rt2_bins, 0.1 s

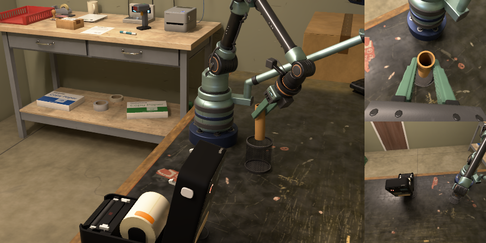R 147 188 189, -39 -50 -77, -78 62 -1, 29. Camera 1380 395 725, -85 -32 -42, -35 94 0

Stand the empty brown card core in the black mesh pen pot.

0 128 129 116 128 128 128 181
